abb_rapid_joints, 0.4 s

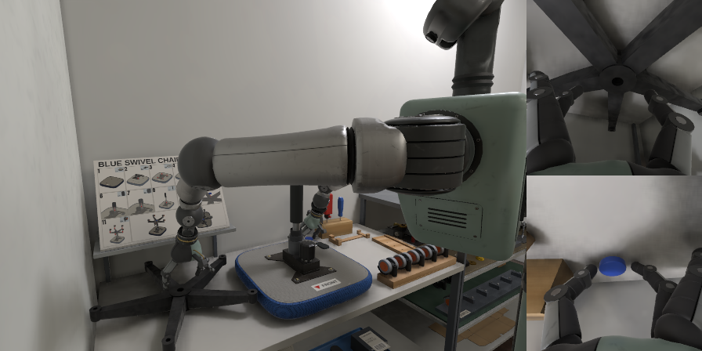R joints 76 34 -112 46 -41 -3 37, 732 -420 19, 38 -12 -92, 31 95 0, 50, tips 0 -35 145, 23 103 129, 0 33 147, -23 102 129. L joints 88 32 -113 65 -53 -1 35, 711 284 101, 29 -1 -96, 1 100 0, 91, tips 0 55 145, 23 -96 135, 0 -54 147, -23 -102 129. Torso joints 629. Base. Camera -57 690 568, 69 -70 -17, -71 -70 -2
T_ROB_R: MoveAbsJ [76.3,33.8,-112.3,46.5,-41.0,-2.9,37.4], vmax, fine, tool0;
T_ROB_R: g_MoveTo 50.3;
T_ROB_R: Set_thumb [0.0,-35.1,145.2];
T_ROB_R: Set_index [23.0,102.7,128.9];
T_ROB_R: Set_middle [0.0,32.9,146.8];
T_ROB_R: Set_ring [-23.0,102.5,128.9];
T_ROB_L: MoveAbsJ [88.4,32.3,-113.1,65.3,-53.3,-1.1,35.3], vmax, fine, tool0;
T_ROB_L: g_MoveTo 91.1;
T_ROB_L: Set_thumb [0.0,55.3,144.9];
T_ROB_L: Set_index [23.0,-95.5,135.2];
T_ROB_L: Set_middle [0.0,-53.5,146.7];
T_ROB_L: Set_ring [-23.0,-102.4,129.4];
Set_torso [628.9];
Set_base [0.0,0.0,0.0];

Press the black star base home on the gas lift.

T_ROB_R: g_MoveTo 32.5;
T_ROB_R: Set_thumb [0.0,-26.6,145.3];
T_ROB_R: Set_index [23.0,102.5,128.7];
T_ROB_R: Set_middle [0.0,25.0,146.8];
T_ROB_R: Set_ring [-23.0,102.6,128.8];
T_ROB_L: g_MoveTo 91.5;
T_ROB_L: Set_thumb [0.0,56.1,145.3];
T_ROB_L: Set_index [23.0,-100.0,131.2];
T_ROB_L: Set_middle [0.0,-53.9,146.7];
T_ROB_L: Set_ring [-23.0,-103.2,128.9];
Set_base [0.1,0.0,0.0];
